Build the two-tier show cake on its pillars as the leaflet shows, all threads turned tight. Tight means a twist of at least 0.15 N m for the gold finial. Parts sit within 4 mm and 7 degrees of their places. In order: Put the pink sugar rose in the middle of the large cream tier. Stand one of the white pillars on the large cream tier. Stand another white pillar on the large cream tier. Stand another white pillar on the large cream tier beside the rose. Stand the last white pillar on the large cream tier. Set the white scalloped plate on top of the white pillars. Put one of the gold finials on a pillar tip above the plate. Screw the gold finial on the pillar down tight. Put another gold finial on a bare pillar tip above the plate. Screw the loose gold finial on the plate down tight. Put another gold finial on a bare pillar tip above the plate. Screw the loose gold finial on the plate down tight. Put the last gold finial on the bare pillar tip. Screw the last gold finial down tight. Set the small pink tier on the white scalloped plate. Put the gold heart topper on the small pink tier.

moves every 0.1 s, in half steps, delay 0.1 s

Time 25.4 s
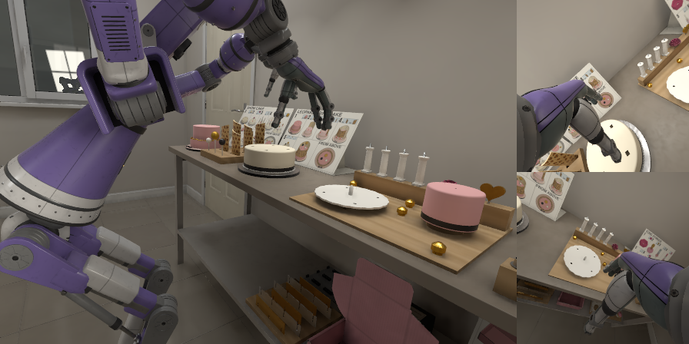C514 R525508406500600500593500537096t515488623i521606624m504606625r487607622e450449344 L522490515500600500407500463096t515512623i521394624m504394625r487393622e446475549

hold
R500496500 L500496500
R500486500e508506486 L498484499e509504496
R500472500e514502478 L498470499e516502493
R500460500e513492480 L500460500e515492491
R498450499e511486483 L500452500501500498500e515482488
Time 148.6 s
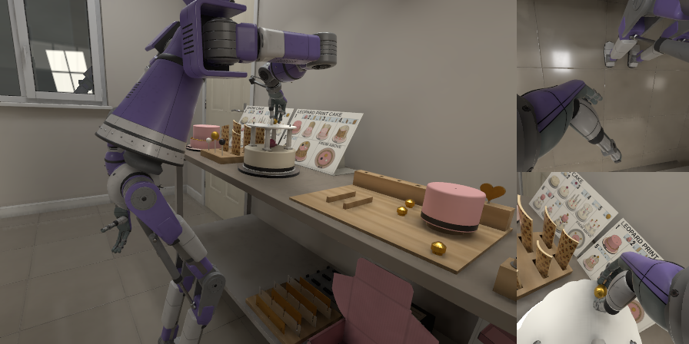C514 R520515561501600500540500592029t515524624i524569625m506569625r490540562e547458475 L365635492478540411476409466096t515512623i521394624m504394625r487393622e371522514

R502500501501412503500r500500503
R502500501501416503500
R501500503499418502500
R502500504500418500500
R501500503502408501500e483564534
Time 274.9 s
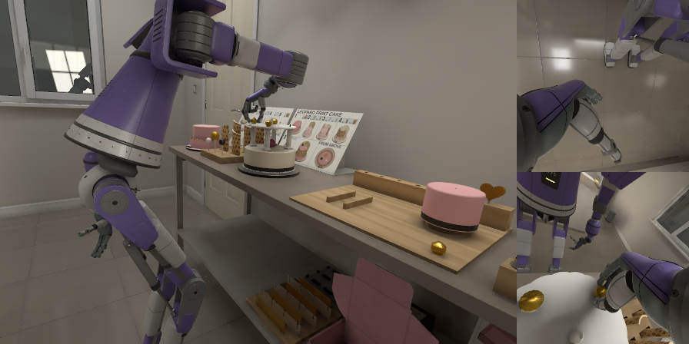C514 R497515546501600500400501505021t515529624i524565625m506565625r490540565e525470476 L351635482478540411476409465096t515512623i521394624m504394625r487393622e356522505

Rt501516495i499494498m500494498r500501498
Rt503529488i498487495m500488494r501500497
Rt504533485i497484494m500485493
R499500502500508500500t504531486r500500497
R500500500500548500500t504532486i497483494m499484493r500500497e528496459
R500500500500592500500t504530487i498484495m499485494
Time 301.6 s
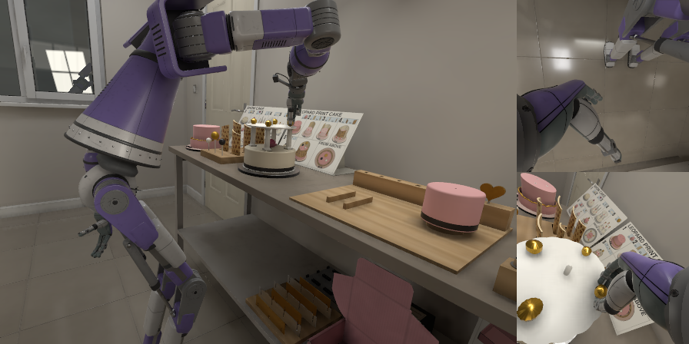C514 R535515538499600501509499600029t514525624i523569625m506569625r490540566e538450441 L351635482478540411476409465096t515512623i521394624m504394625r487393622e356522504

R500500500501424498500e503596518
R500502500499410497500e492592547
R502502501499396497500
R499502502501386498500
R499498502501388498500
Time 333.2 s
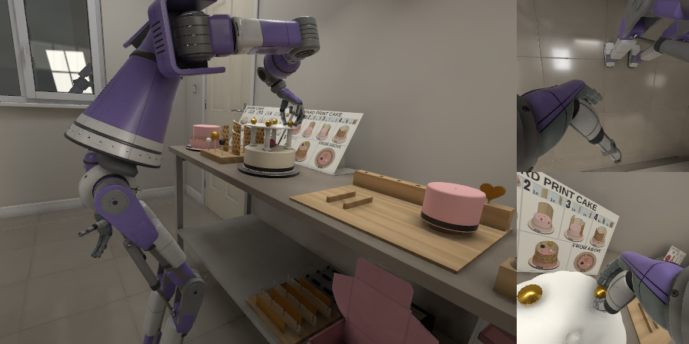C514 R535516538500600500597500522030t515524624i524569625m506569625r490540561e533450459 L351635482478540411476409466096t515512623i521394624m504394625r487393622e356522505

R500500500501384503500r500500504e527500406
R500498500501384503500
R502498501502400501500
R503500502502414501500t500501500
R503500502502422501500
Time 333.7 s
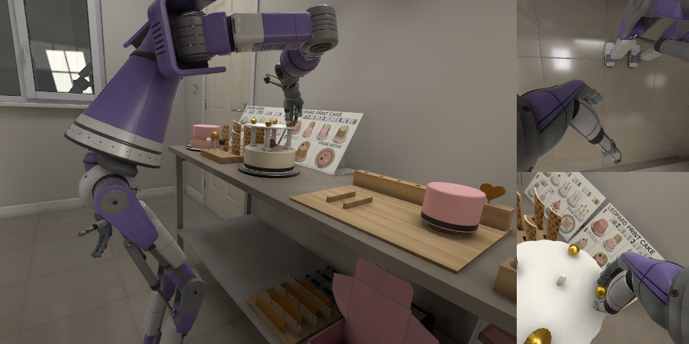C514 R535516538501600499535500594030t515524624i524569625m506569625r490540566e538452442 L351635482478540411476409465096t515512623i521394624m504394625r487393622e356522505

R502500501502424501500
R502500501502426501500e503548502
R502500501500422500500e500574519
R500502500500412500500e494584541
R501502498500400500500
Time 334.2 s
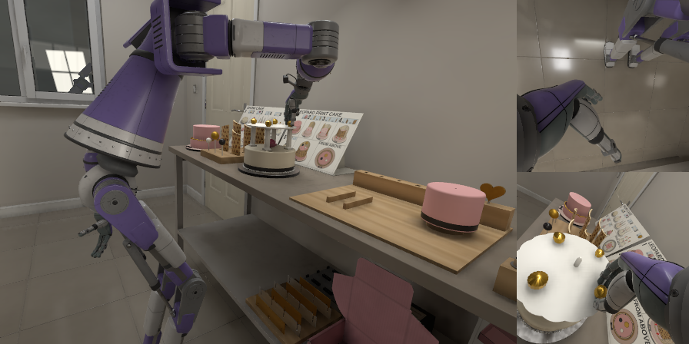C514 R535515538500600500473500596029t515525624i524569625m506569625r490540566e539462442 L351635482478540411476409465096t515512623i521394624m504394625r487393622e356522505

R501502498500390500500
R499500502500386500500
R498500503500418500500
R499498502501464498500
hold
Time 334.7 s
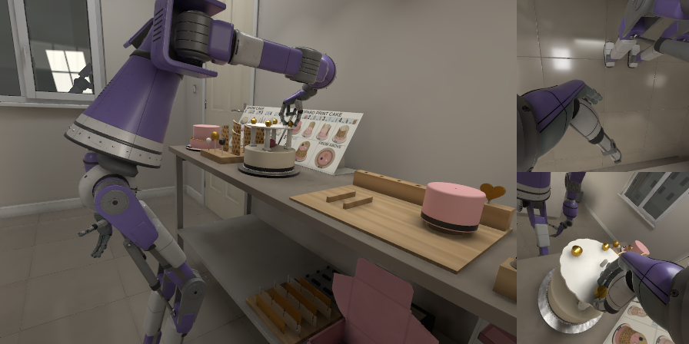C514 R535516538499600501408499539029t515525624i524569625m506569625r490540566e532470465 L351635482478540411476409466096t515512623i521394624m504394625r487393622e356522505

hold
Rt500501500i499499500m500499500
R499500502t500505500i499495500m500495500
hold
Rt500505500i500495500m500495500
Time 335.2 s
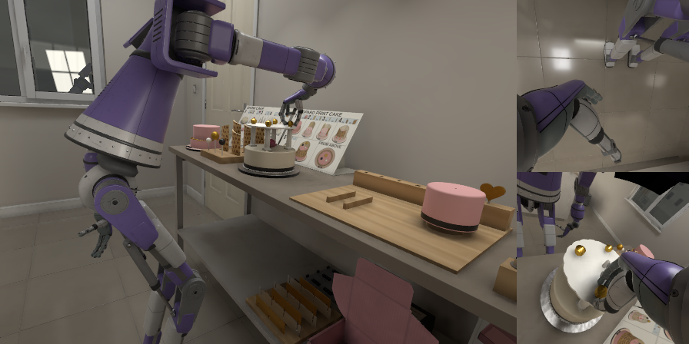C514 R535515538500600501406500535024t515527624i523566625m506566625r490540566e531469466 L351635482478540411476409465096t515512623i521394624m504394625r487393622e356522505

Rt501507498i500498499m500497499
Rt502522493i499491497m499490496r500501498
Rt504534485i498484494m499484492r500500497
R500500500498534499500t504531486i498485495m499485493r500500497
R500500500498582499500t502524491i498488496m500487495r500500497e535502409
R501500498500606500500t502520493i498490497m500489496r500500497
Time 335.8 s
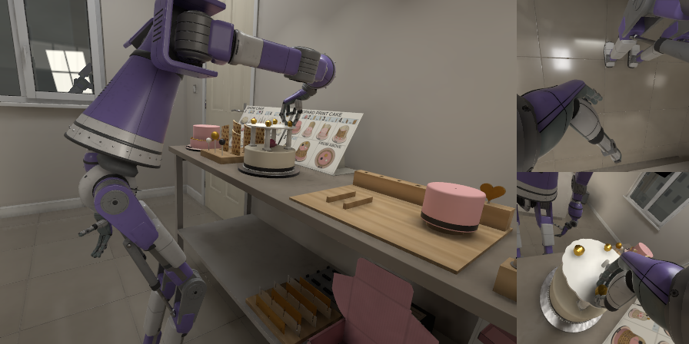C514 R535516538501600499414501552015t515533623i524563625m506564625r490540563e535470457 L351635482478540411476409466096t515512623i521394624m504394625r487393622e356522505

R501500498502606501500m500490496r500500497e527484404
R500500500502602501500t502518493i498491497r500500497
R500500500502594501500t502516495i498492498m500492497r500501497
R500500500502586501500t502513496i498493498
R500500500500584500500r500501498
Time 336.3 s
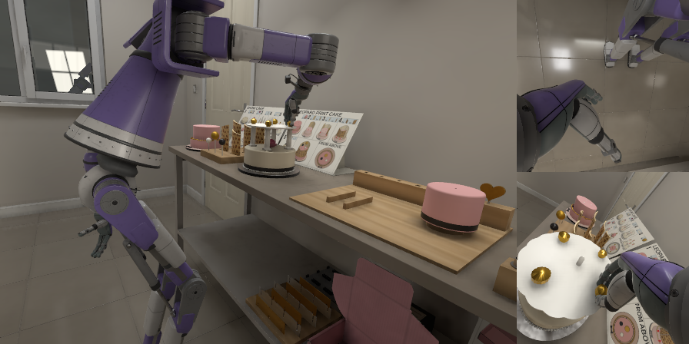C514 R535516538500600500481500598016t514532624i524563625m506564625r490541558e539465441 L351635482478540411476409465096t515512623i521394624m504394625r487393622e356522505

R500500500500588500500t502513496r500501499
R500500500500588500500
R502500501500600500500t503515496i499492498r500501499
R502500501500612500500t503516495i498491497
R502500501500618500500m500492497
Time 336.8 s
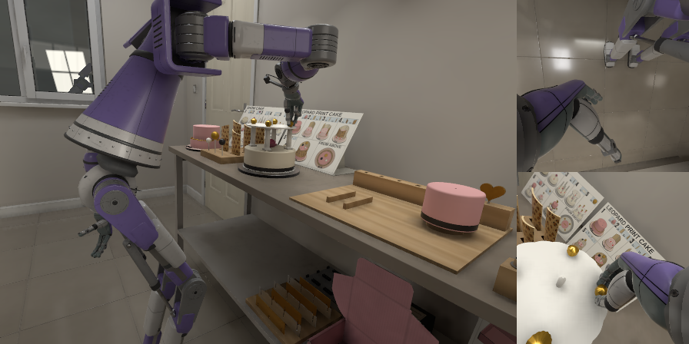C514 R535516538500600500559500581017t515531624i524563625m506564625r490542556e538461444 L351635482478540411476409465096t515512623i521394624m504394625r487393622e356522505

R502502501500618500500t502515495e470504597
R501502498498620499500i499492498
R501502498498618499500e452482604
R499502497497618501500e443450599
R501500498498618499500e436446592
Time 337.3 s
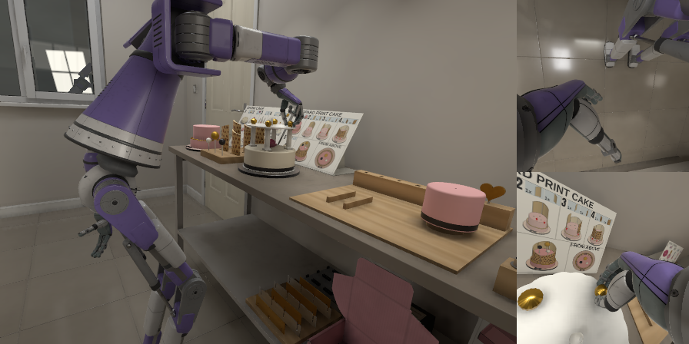C514 R535516538499600501599501486017t514531624i524563625m507563625r490543556e530461469 L351635482478540411476409465096t515512623i521394624m504394625r487393622e356522505

R503498499498618499500
R501498498498616499500e440522571
R501500498500574500500t505515496i498494498m499494498
R501500498501528498500
Rt506514496
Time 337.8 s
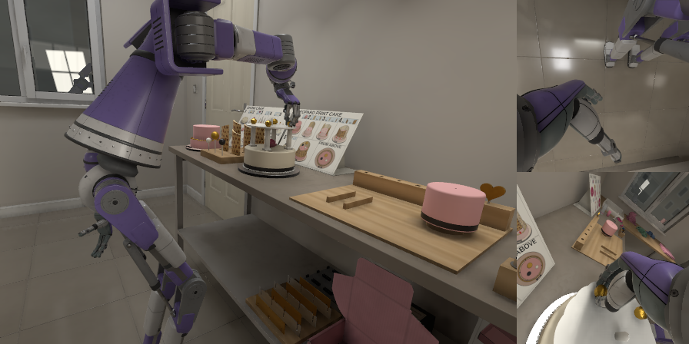C514 R535516538500600500543500410017t512531624i524562625m506563625r490543556e515458488 L351635482478540411476409466096t515512623i521394624m504394625r487393622e356522505

R501500498500500500500t506513496
R501500498m500495498
R501500498500498500500t505510497i499495498m500497498
R501500498500494500500t502504499i500498499m500499499
R503500499500484500500t499500500i500499500m500501500
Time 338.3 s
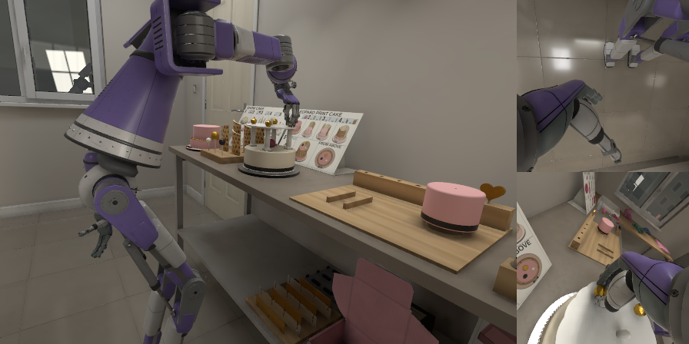C514 R535516538500600500542500409017t514530624i524563625m506562624r490543556e515459489 L351635482478540411476409466096t515512623i521394624m504394625r487393622e356522505

R504500500502454501500t499499500i500501500
R503500502502424501500t499499500i500502500m500502500e537466455
R502500501500406500500t500498500i500503500m500503500
R500500500500408500500t500496500i500504500m500505500
R500500500500440500500
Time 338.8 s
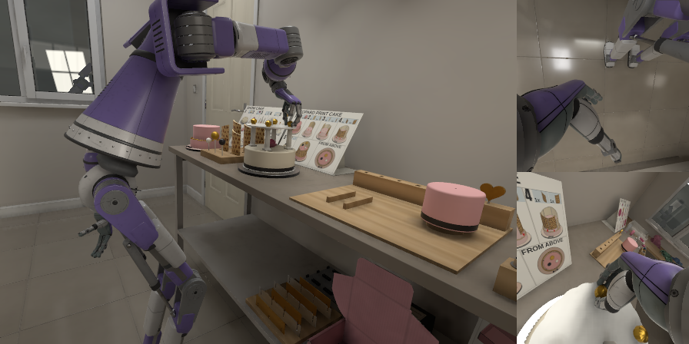C514 R535516538500600500581500441023t513528624i524566625m506565624r490543556e522453481 L351635482478540411476409465096t515512623i521394624m504394625r487393622e356522505

R500498500500476500500t501498500r500499504
Rr500498506
Rt502500500i500501500r500498508
Rt501502500i500499500m500499500r500499507
Rt501505500i500493500m500494500
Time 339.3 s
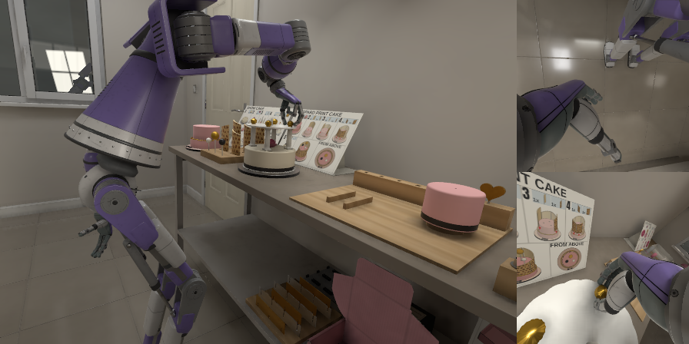C514 R535515538500600500593500464029t514525624i524569625m506569625r490541562e525451476 L351635482478540411476409466096t515512623i521394624m504394625r487393622e356522505

Ri500491500m500491500
Rt500504500i500496500m500496500
Rt500499500i499498500m500501500
Rt501514496i498494498m500495498r500500499
Rt503529489i497486495m499487494r500500497
Rt504533486i498484493m499485493
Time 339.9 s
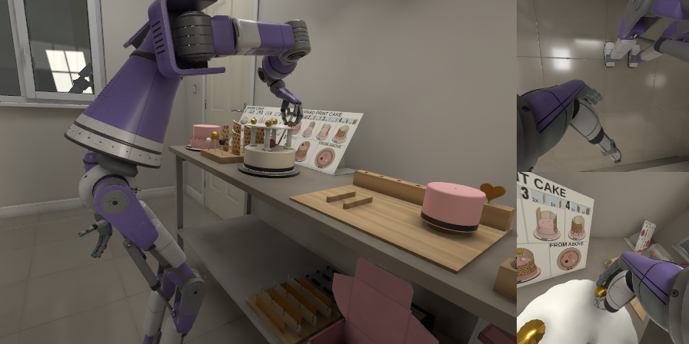C514 R535515538500600500593500464019t515529624i524562625m506564625r490540566e525451476 L351635482478540411476409465096t515512623i521394624m504394625r487393622e356522505

Rt503527489i498486495m500488495r500500497
R501500498500514500500t503528489i498485495m500487495r500500497
R501500498500530500500
R503500499500538500500r500500497e484506523
R501500498500540500500
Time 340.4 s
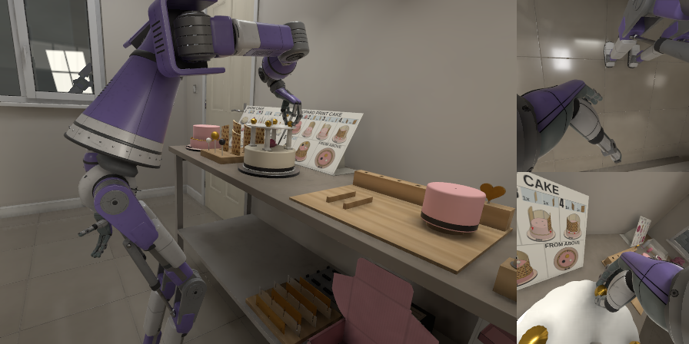C514 R535515538500600500589500454015t513531624i524561625m506562625r490541561e524452478 L351635482478540411476409465096t515512623i521394624m504394625r487393622e356522505

R501500498500540500500t507532486i497485494m499485493r500501497
R501500498500540500500t510535484i496484494m499483492
R499500497500540500500t511537482i496483493m499481491r500501498e485524521
R499500497500540500500r500501498
R499500497500540500500t512536483m501483491
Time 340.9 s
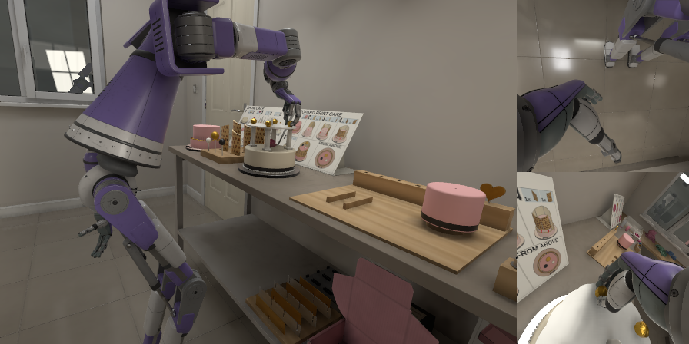C514 R535516539500600500564500423013t510532623i524560625m503561624r490542557e518457485 L351635482478540411476409466096t515512623i521394624m504394625r487393622e356522505

R502500497500538500500t512534485i496484493m503486493r500501499
R501500498500526500500t512532486i496485494
Rt512530487i496486494m501487494
Rt513528489i496487495m500488495
Rt513526490i496488495
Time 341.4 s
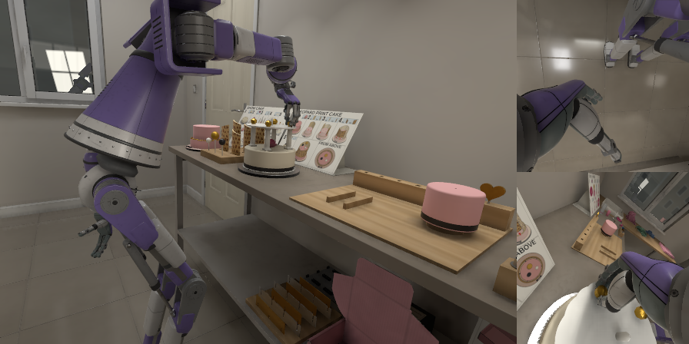C514 R535516538500600500546500411014t509531623i525560625m506562625r490543556e516459488 L351635482478540411476409465096t515512623i521394624m504394625r487393622e356522505

R501500498t511521493i497490496m500491496
R501500498500496500500t504508498i499495498m500496498
R501500498500488500500t499500500i501498500m499501500e507488493
R502500501500456500500t498499500i501500500m499502500
R503500502500424500500t499499499m500503500
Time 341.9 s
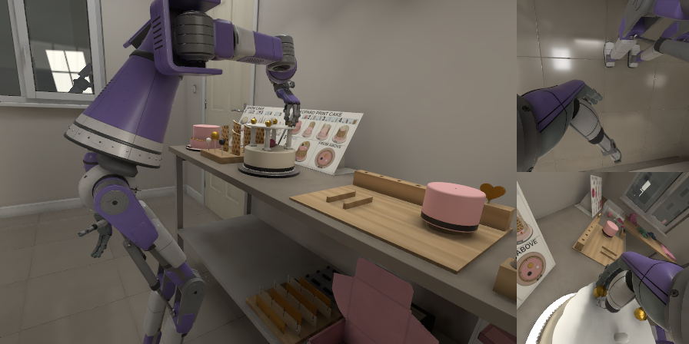C514 R535516538500600500550500413017t511529624i525561625m506562624r490543556e516458487 L351635482478540411476409465096t515512623i521394624m504394625r487393622e356522505

R502500501500408500500t499499499i500501499m500503500
R500500500500406500500t500496499i500505499m500505500r500500501e541468441
R498500499500440500500t503495500i499507500m500505500r500499505
R498500499502478501500t504497501r500497506
R499500502t504499501i499503501m500501501r500497507
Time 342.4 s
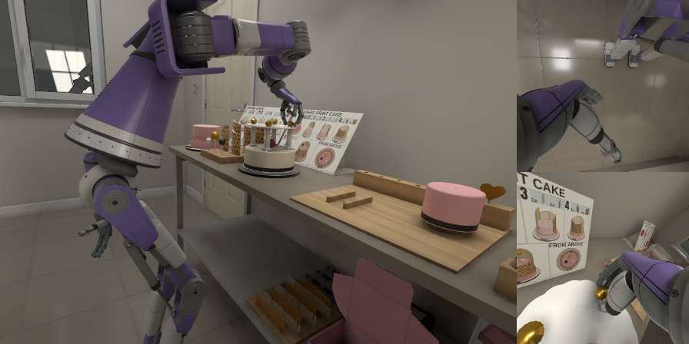C514 R535516538501600500594499466027t510525623i525566625m506568625r490542557e525451475 L351635482478540411476409465096t515512623i521394624m504394625r487393622e356522505

R499500502500500500500r500499505
Rt502502500i499498500m500499500r500500504
Rt501508500i499494500m500495500
Rt501510500
Rt500504500i500495500m500495500
